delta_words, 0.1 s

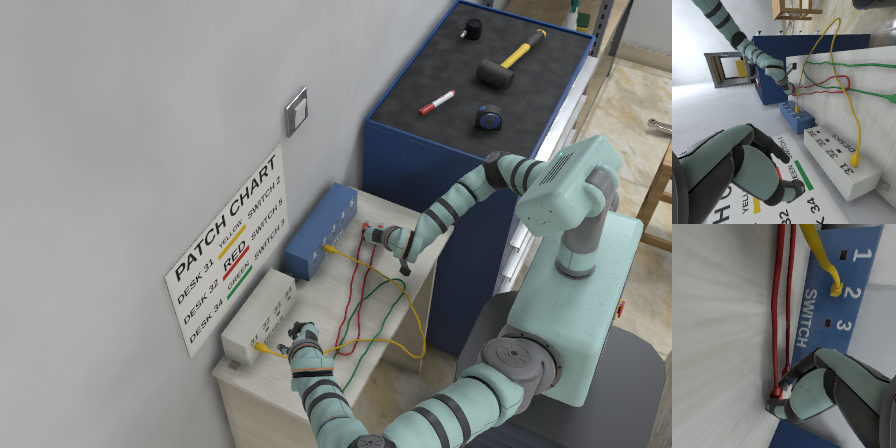R 96 1500 1262, 19 65 73, -97 1 25, 7, tips 13 26 105, 13 55 105, 5 37 63. L -116 1278 794, -65 65 39, -49 3 -87, 16, tips 13 -20 104, 13 -59 105, 5 -37 62. Camera 2310, -1 76 65, 100 1 0

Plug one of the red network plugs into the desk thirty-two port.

R close 6t500504500i500497500m500501500 L right 0 close 1t500501500i499500500m500500500
